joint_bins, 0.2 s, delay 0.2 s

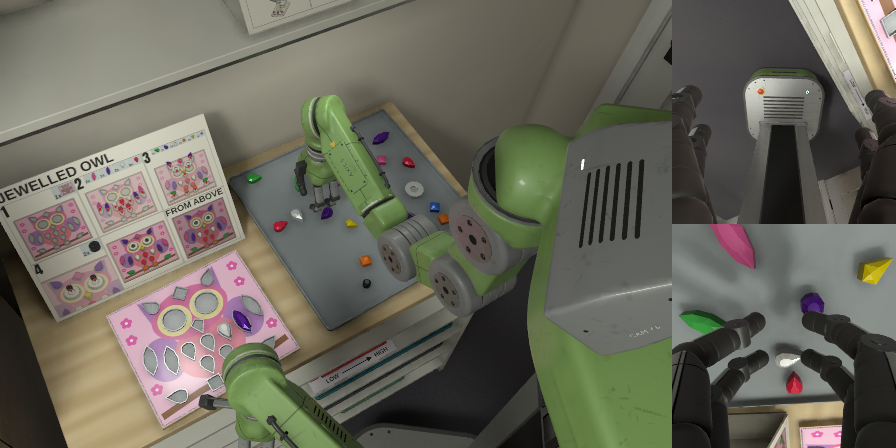R joints 52 4 35 68 132 135 -47, 367 -540 53, 4 3 -100, -58 82 1, 29, tips 18 -22 147, 18 23 147, -18 22 146, -18 -22 147. L joints -32 -33 86 58 124 142 -114, 389 6 136, 0 0 -100, 0 -100 0, 126, tips 18 74 147, 18 -74 147, -18 -74 147, -18 74 147. Torso joints 745. Base. Camera 291 284 1224, 2 -54 -84, -99 -11 5

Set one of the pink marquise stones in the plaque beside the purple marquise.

133 136 122 120 133 117 116 59 128 128 128 128 128 128 128 128 128 128 128 128 128 128 128 128 128 128 128 255 128 128 128 128 128 128 128 128 128 128 128 128 128 128 128 128
